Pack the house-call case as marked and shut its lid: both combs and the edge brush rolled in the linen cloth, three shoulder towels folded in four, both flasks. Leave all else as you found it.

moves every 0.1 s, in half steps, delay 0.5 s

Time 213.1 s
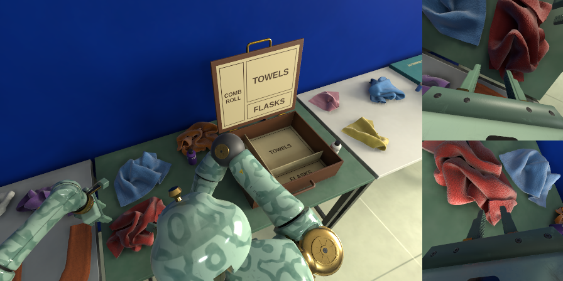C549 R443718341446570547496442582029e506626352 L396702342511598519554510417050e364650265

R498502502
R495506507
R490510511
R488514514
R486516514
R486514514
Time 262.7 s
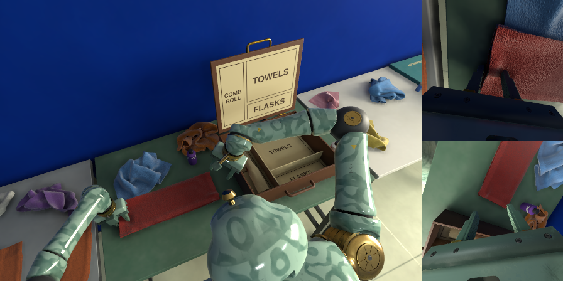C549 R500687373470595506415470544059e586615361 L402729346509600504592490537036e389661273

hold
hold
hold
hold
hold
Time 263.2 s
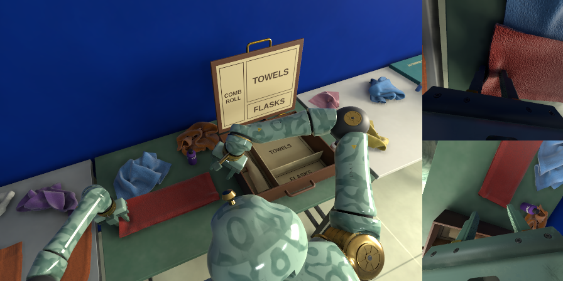C549 R500687373470595506415470544059e586615361 L402729346509600504592491537030e389661273

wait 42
L498504498500500500494
hold
L498506498498500502497
hold
hold
hold
L498504498500500502496
hold
hold
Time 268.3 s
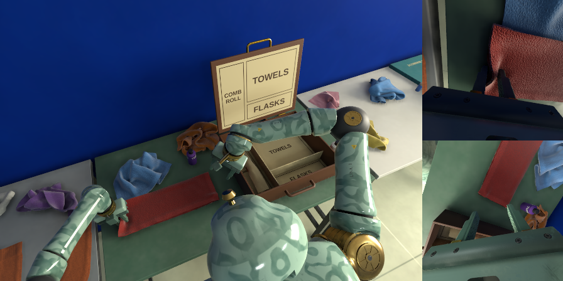C549 R500687373470595506415470544059e586615361 L402729346509600504592490537022e389661273

hold
L498506498498498500494
hold
L498506498500500502497
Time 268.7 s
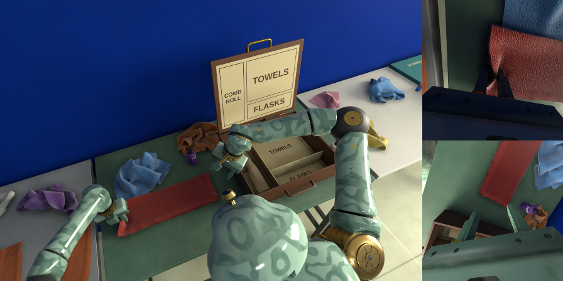C549 R500687373470595506415470544059e586615361 L402729346509600504593491537018e389661273

hold
L497506495500500502497
hold
L498506498498500500495
L498506498498500500495
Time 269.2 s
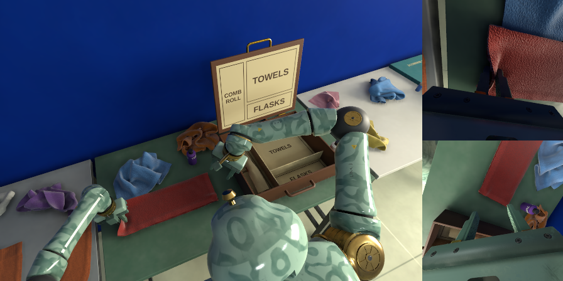C549 R500687373470595506415470544059e586615361 L402729346509600503592490538013e389661273

hold
hold
hold
hold
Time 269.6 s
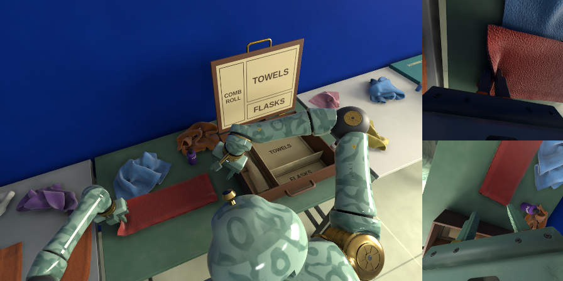C549 R500687373470595506415470544059e586615361 L402729346509600504592491537009e389661273

R507496507495504503500 L500494498
R518492515493508507500 L504480499500500498500
R531488521488512512500 L510464502503500496500
R539486524485514516500 L514450504503500494500
R540486527483514516500 L519446507e499472504
R539488524484514514500 L523450510501500496500
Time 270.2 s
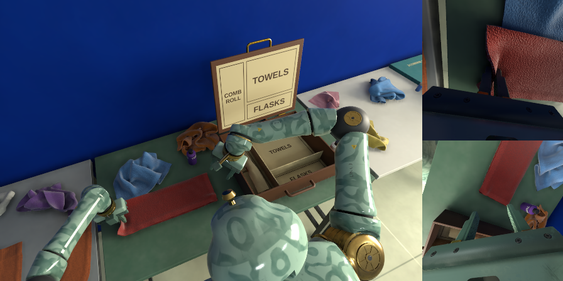C549 R500687373470595506416470545059e586615361 L402729346509600504592490537007e389661273

R539488522484512512500 L529454511
R537488522484510512500 L535454512
R537490520484510512500 L540456515
R535492520484512512500 L542460515
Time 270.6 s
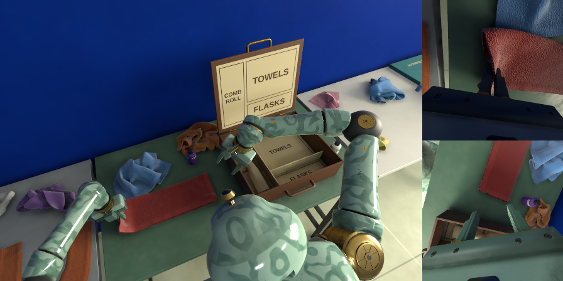C549 R507684378461592500423467555059e596619361 L404720346512599505592487537007e389659272

R533494519486512512500 L540466515500500502500
R531496519486510510500 L540468515497500504500
R532498517487510508500 L542472517497500506500
R530498517487510508500e520512491 L544472517497500508500
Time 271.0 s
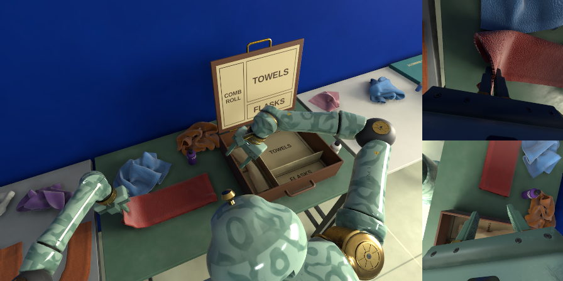C549 R515682383452588493432468566059e606625360 L410710349513599505592486537007e389653275

R528498515487508508500e515508492 L544474515497500508500
R528496515487508506500 L548476518497500508500
R526498514485508506500 L550478518497500508500
R524498514487510508500 L548482518497500508500
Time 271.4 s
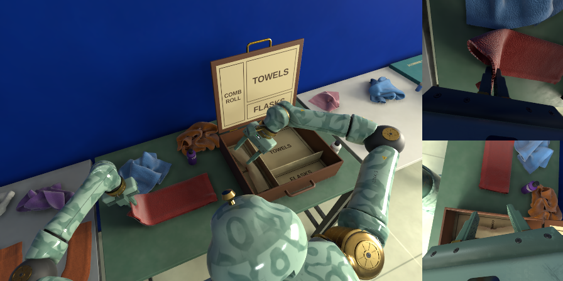C549 R522681387445583488440471574059e614630357 L419703352511599504592489537007e391649280

R517498511489508506500 L538486516497500506500
R511498506493506503500 L531492511499500504500
R506498501496502501500 L515496504
L504498501500500502500
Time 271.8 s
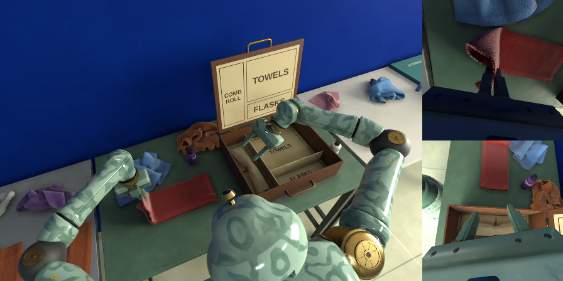C549 R528680390440578484447476581059e618633356 L429698356505600502593495537007e396644289

L500498498
hold
hold
hold
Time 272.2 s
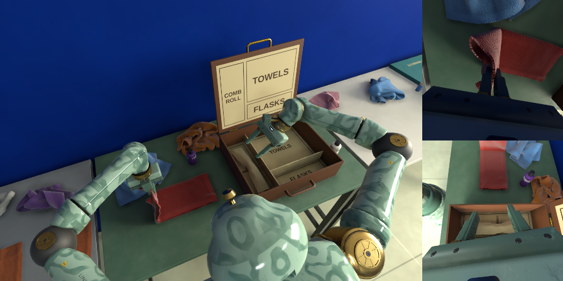C549 R531680393436574481452480585059e620635355 L437696360501600500593499537007e401641296

hold
hold
hold
hold
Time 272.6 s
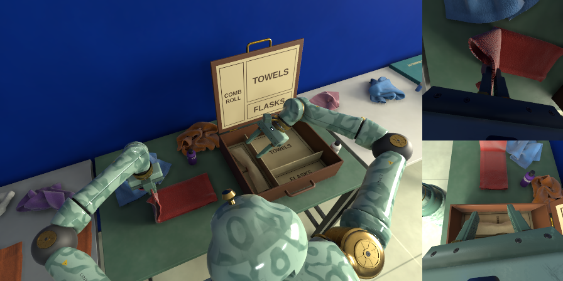C549 R531680393436574481452480585059e620635355 L437696360500600500593500538007e402640296

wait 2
L517500507499500504500
L538502514497500506500
L561504524496500510500
L575506528496500512500
L578512529496500514500
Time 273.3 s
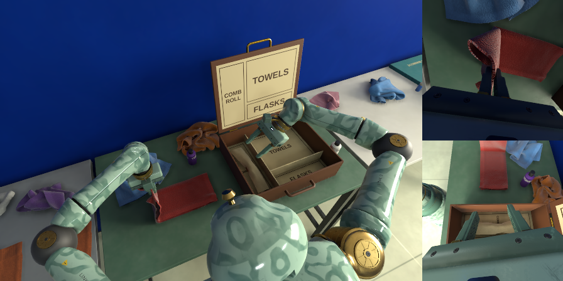C549 R531680393436574481452480585059e620635355 L437696360500600500593500538007e402640296

L576514528496500514500
L573520526496500512500
L567524525496502512500
L565534525496502512500
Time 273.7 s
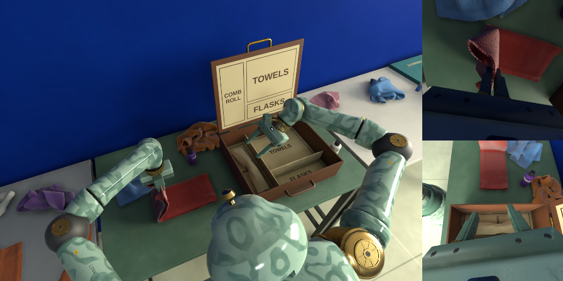C549 R531680393436574481452480585059e620635355 L446697364495600498592505538007e408639303

L563540524496500514500
R500500500 L557544521496500514500
L550544518496500512500
L540542515496500510500
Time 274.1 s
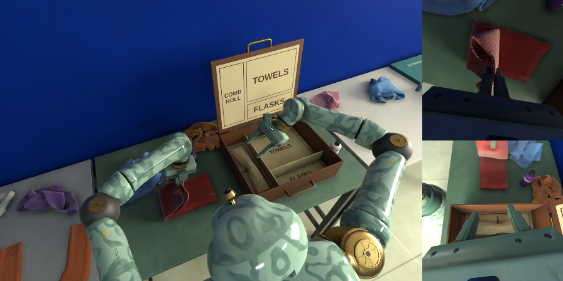C549 R531680393436574481452480585059e620635355 L462701370486599494592515537007e424638315

L533538511499500508500
L529536511499500506500
L527536508499500504500
L523534508499502504500
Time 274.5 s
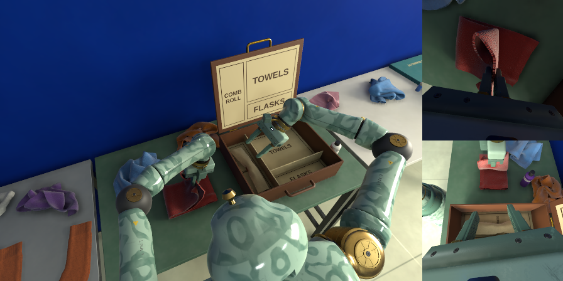C549 R531680393436574481452480585059e620635355 L475709375477597490590525536007e442643323

L517532507499502506500
L512526504
L506518501499500504500
hold
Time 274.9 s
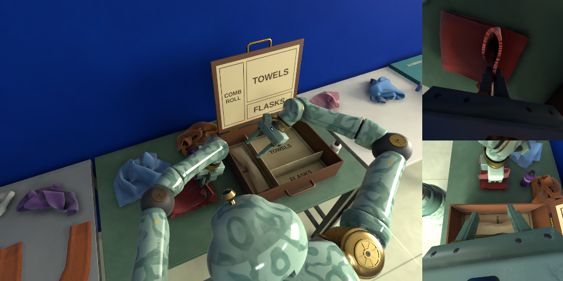C549 R531680393436574481452480585059e620635355 L482718378472595488588531536007e456650326

L500504498
hold
hold
L500500500
